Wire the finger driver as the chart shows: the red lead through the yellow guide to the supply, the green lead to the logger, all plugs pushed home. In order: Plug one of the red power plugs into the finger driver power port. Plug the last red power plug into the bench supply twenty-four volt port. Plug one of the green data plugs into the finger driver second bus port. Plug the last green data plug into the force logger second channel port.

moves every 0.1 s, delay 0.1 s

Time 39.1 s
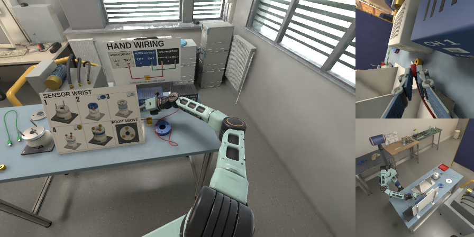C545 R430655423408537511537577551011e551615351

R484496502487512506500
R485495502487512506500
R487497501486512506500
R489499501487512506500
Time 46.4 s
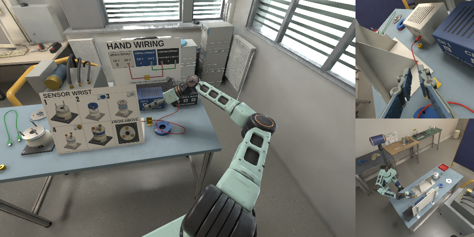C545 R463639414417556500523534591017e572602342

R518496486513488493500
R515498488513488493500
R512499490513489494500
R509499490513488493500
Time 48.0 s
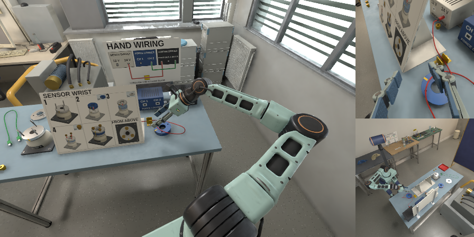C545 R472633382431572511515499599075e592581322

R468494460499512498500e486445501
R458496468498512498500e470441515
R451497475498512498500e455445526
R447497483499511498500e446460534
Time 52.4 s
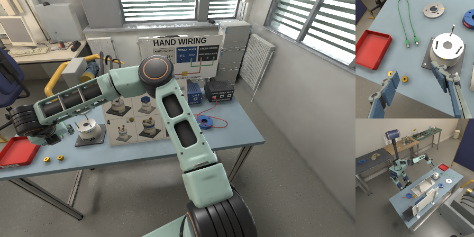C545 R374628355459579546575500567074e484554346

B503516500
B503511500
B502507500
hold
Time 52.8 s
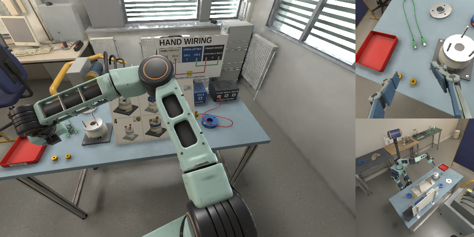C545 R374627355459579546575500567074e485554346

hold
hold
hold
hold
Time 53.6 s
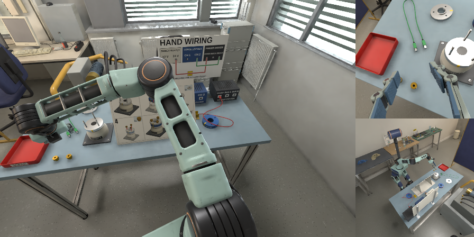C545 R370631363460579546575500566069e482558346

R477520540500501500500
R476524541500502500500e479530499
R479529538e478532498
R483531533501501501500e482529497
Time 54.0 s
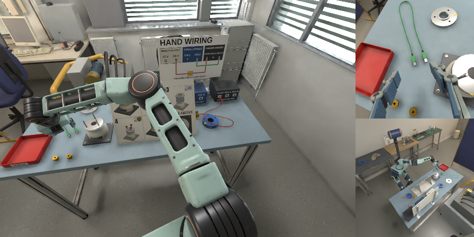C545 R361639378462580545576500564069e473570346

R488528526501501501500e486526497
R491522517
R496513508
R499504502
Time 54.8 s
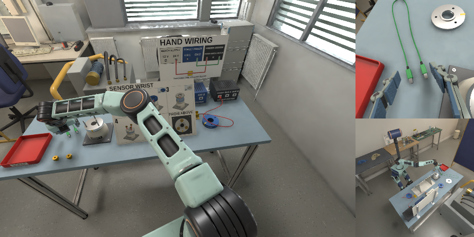C545 R356651388462580546577500564069e468579344

R494517507
R495518507
R496516504
R497512502
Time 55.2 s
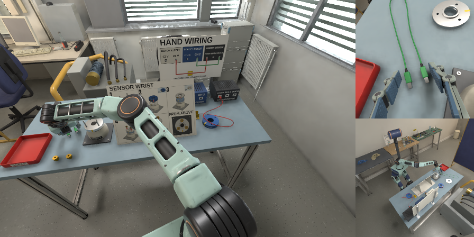C545 R354658391462580546577500564065e464585342

hold
R500501501
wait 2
R500501500500501500460
R500501500500501500460
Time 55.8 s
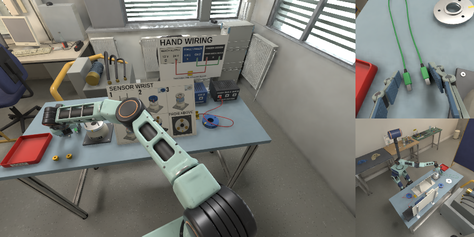C545 R353660392462580546577500564065e464586342

R500501500500500500460
R500501499500499500460
R499502499500499500460
R499502499499500500464
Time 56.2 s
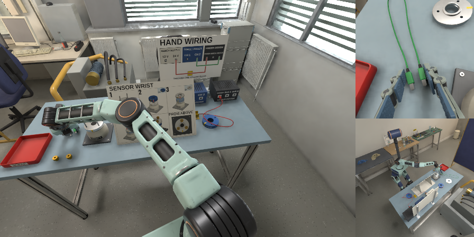C545 R353660392462580547577499564028e464586342

hold
hold
hold
hold
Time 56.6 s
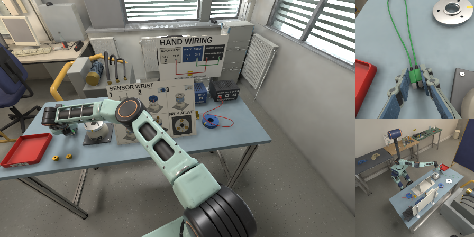C545 R353660392462580547577499563024e464586342

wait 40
R499498500
R499493500
R500485500
R500478500
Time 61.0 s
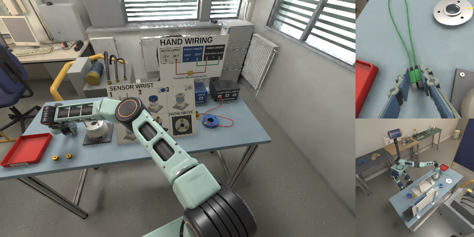C545 R353657392462580547577500563024e464584342

R500476500
R500477500
R500483500
R500494500
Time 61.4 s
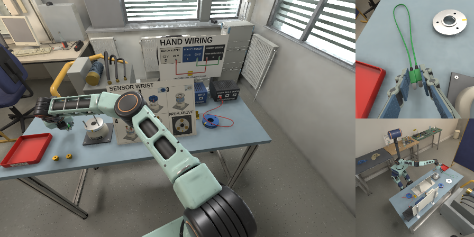C545 R353648391462580546577500563024e465579342

hold
hold
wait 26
R500487500
R500474500501500501500
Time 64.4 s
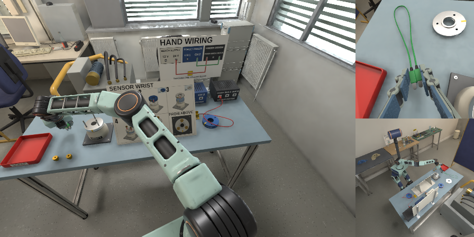C545 R353647391462580547577500563024e465578342

R501463499
R500459499
R500452500500500500500
R500448500
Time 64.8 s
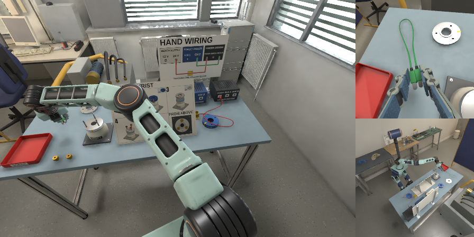C545 R353630392462579547578500563024e466569341

R500446499501501501500e499481493
R500444500
R500445500501501501500
R500444500
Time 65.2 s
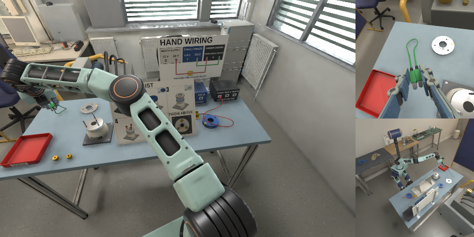C545 R353603392461578548578500562024e465560337

R500445499
R501446499501501500500
R504445496502502501500
R509445493502503501500
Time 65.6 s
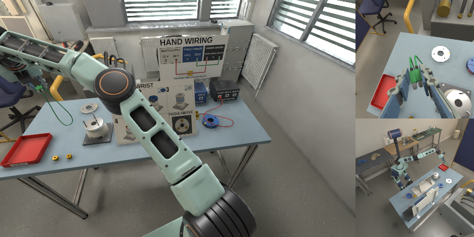C545 R354582391461578549579500561024e460552328

R515449489502504501500
R520453485501505501500
R528458481501507500500
R533462476501508500500
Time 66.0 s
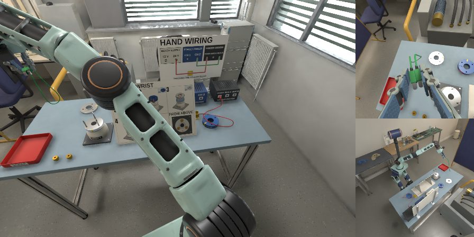C545 R361560386463576554583501556024e466541324

R537469473501509500500
R541474471501509500500
R543480471500510500500e535475499
R546483472500511499500e532477496
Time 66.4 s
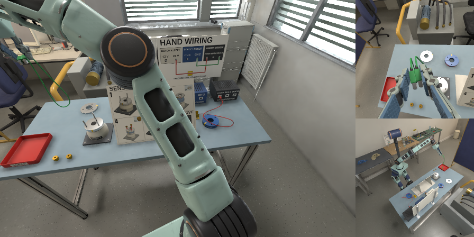C545 R378547374470574560590500545024e482528324

R547485475500512499500e531478492
R549487477500513499500e530479490
R552489481499515499500
R554491486499516499500
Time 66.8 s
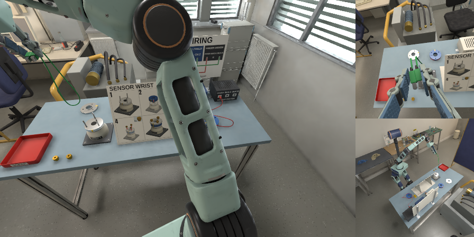C545 R401541362482573566597501525024e496519321

R556494490500516499500e533480481
R556496493500517499500e533480475
R555498497499518499500e530483476
R556500501499518500500e530483472
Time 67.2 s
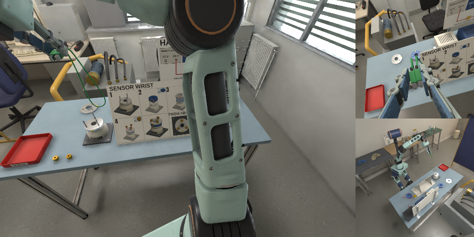C545 R422538359497572569600501504024e511510311

R557503506499518500500e528487475
R558503507499519499500e525490476
R557504508499519499500e522493478
R556505508499518499500e522496485
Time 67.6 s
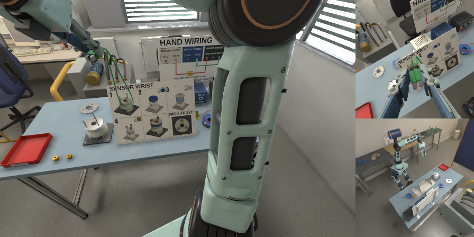C545 R447540361515573567597501477024e523505300

R555505508499518499500e520497486
R556504509500519500500e520498488
R557504508500518500500e519499487
R555505508499517499500e519501491
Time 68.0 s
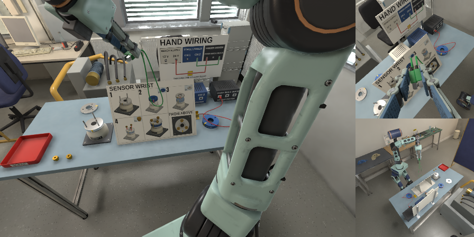C545 R471541364532573561588501453024e533505295

R555506509499517499500e517501491
R554506510500516500500e517500489
R555507509500516500500e518502491
R555508510500515500500e515501488
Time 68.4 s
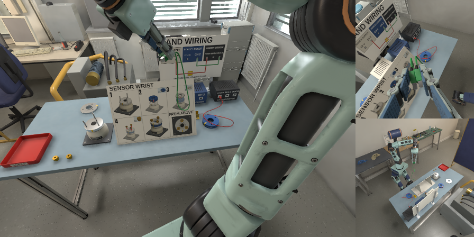C545 R495544368545573551574501433024e542506292

R554509511499514500500e514501489
R553509510499514500500e515503494
R553510511500513500500e512502491
R553511512500512500500e506500487
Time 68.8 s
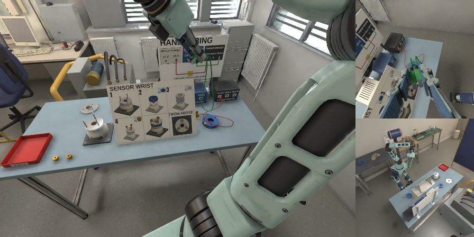C545 R519549372554574539558500418024e548507287

R552511512500511500500e507501492
R551512513500511501500e510504498
R551513513500510501500
R551513513500510501500
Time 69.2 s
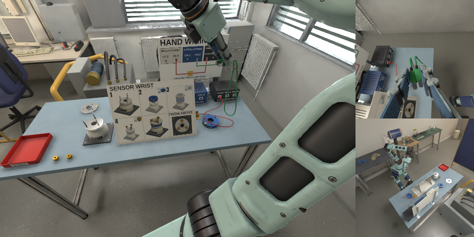C545 R543554377559575528543500410024e552508286

R552513513500510501500
R551513514500509500500
R547512512500509500500
R541510511501508500500e513509511
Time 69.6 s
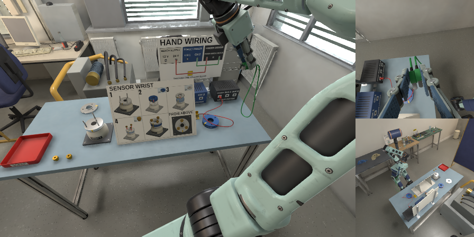C545 R568560383562576517527500404024e556511290

R536509510501506500500
R531508508500505500500
R524506506500505500500
R517504505501504500500
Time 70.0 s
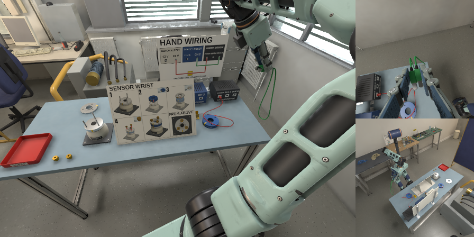C545 R580563387563577512519500402024e561514294

R510502503
hold
hold
hold
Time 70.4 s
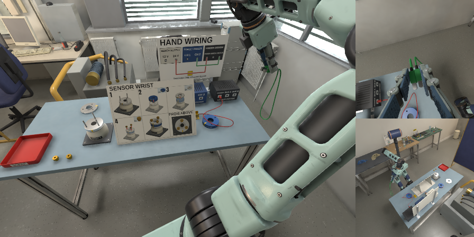C545 R584564388563577511516501401024e562515295

hold
hold
hold
hold
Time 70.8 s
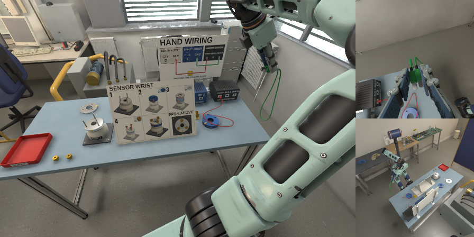C545 R584564388563577511516501401024e562515295

hold
hold
hold
hold
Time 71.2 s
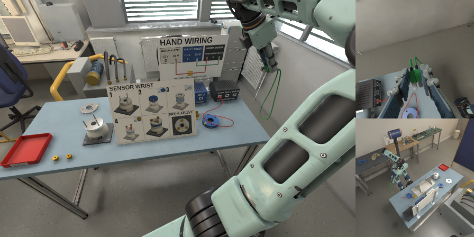C545 R584564388563577511516501401024e562515295

hold
hold
R504509502
R508518505500500501500
R512526508e514511508
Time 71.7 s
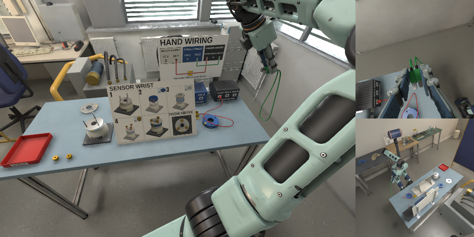C545 R586568389563577511516500401024e563516296

R513530509499500501500
R514536510500500502500
R512540510
R504539506500500501500
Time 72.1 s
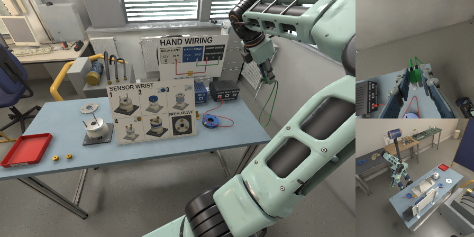C545 R591584393561578510516500401024e569522301

R494536502500499501500e510511508
R481534498500499501500
R472534494500500501500
R464535490
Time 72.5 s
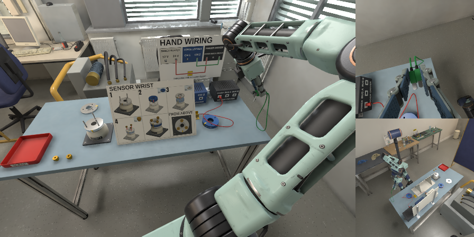C545 R584599392561579511517500401024e571525304

R461536489e498506513
R461538489499500502500
R462539489
R463539489e495511523
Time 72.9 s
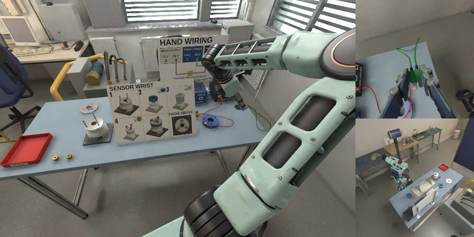C545 R566618387560580510517500401024e569528311

R463541489e495515526
R464543490e494518529
R466543490e492520530
R469542490e491522530
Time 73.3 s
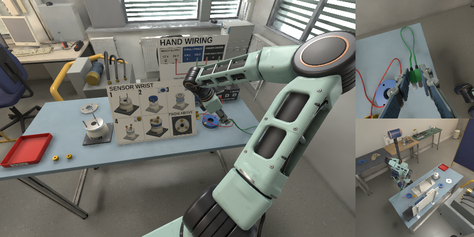C545 R552634383560580510517500401024e566535324

R471541490500500500500e490523529
R474539491e489524528
R479535493e490522523
R486529496e494519517
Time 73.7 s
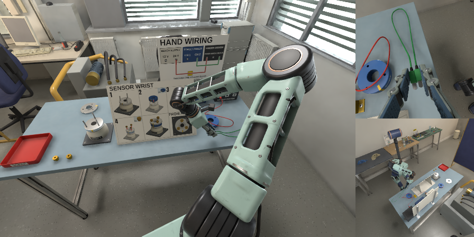C545 R541651379560579510517500401024e561545336

R492525497
R496520499
R499514500
R500507500
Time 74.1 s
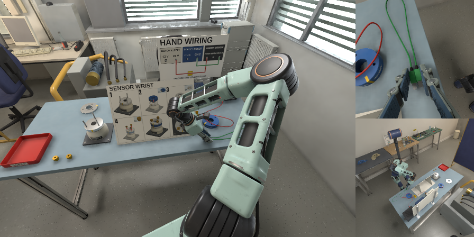C545 R539660379560580510517500401024e559551341

R500503500
hold
hold
R500503500499500501512
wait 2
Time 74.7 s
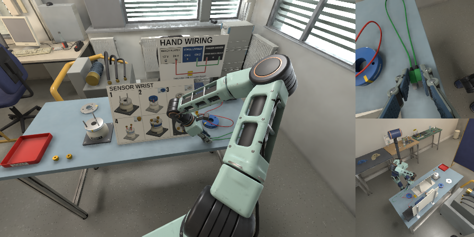C545 R538660379559580510517500401027e559551341

hold
R500498499500500500497
R500489500
R501481500500496500500e504487490
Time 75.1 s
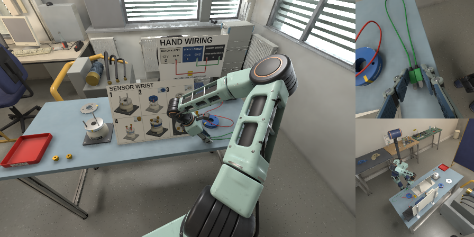C545 R538659378559580510517500401033e559550340

R502480500500489500500e507484485
R503484501500484499500e508482483
R503489501500482499500e508484483
R503492502501481499500e510485483
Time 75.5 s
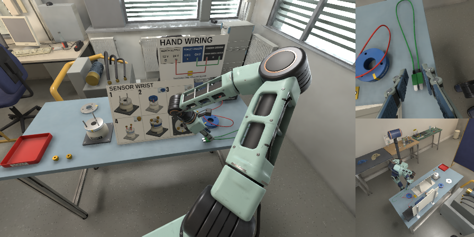C545 R539651379557579521534500406033e563542333

R504494501501481499503e511487482
R504495501500481499500
R503496502500481500500
R503496502501481500500
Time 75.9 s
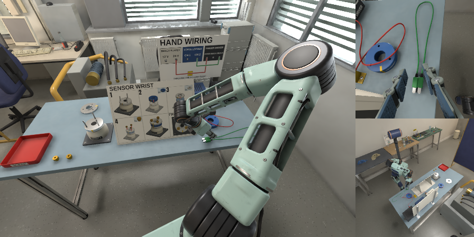C545 R541649379550579536559500419036e567537325

R504496501501481500500
R503497501501482500500
R503498501501482499500e515494476
R504498502501481499500
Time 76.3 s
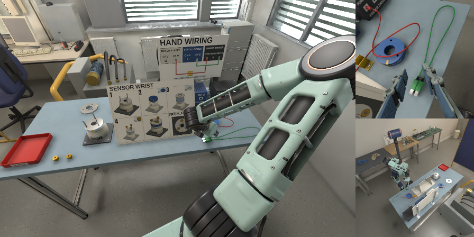C545 R542648380538578550580500439036e573533314

R504498502501481500500
R503498501500481500500
R503498501500481500500
R504499502501482500500
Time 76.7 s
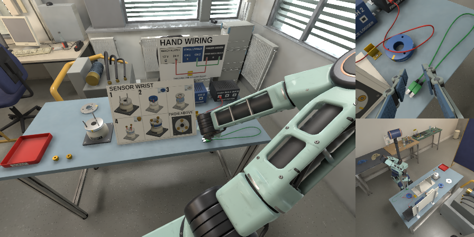C545 R543647380523578559594499465036e578530301

R504499502501482501500
R503499501501481501500
R504499501501481500500
R504499502501481500500
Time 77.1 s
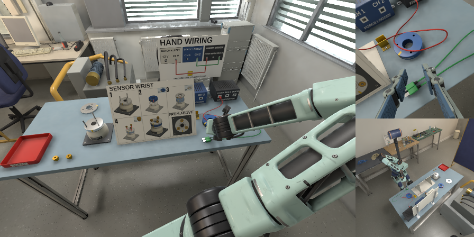C545 R544647381505577564600500492036e582529290

R504500502501481500500
R503500501501481500500
R503500501501481501500
R503500501500482501500
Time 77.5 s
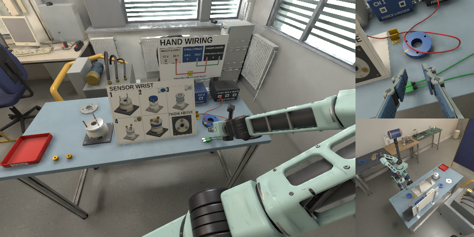C545 R546647381487576563598500521036e584529283

R503500501500482500500
R503500502501481500500
R503501502501481501500
R503501501501482501500
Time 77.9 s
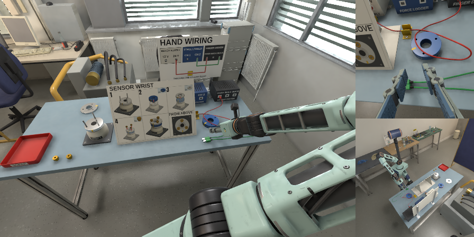C545 R548647381469576557588500548036e584530284

R502501501501481500500
R502501501500481500500
R503502502500481500500
R502502502501482500500
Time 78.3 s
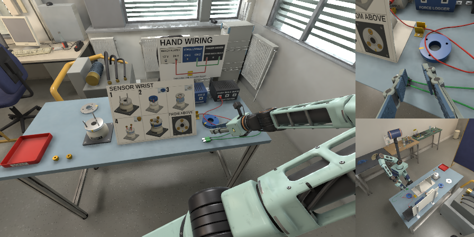C545 R549647381453575546571500571036e586533288

R502502501501482501500
R502502501500481501500
R503503501500481500500
R502503501501481500500
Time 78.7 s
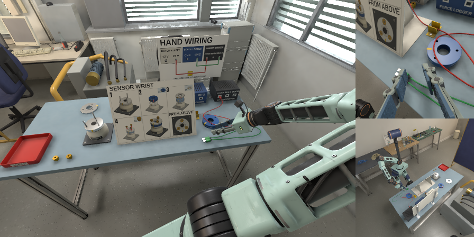C545 R550648382441575532548500588036e589539295

R502503501501482501500e507519517
R502503501500482501500
R502504501500481500500
R502504501501481500500
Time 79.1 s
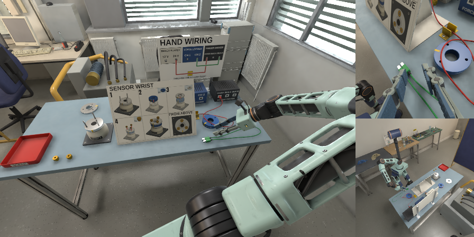C545 R551650382434574514521500598036e590547303

R501504501501482501500
R502504501500482501500e500521522
R502505501500481500500e498522524
R501504501500486500500
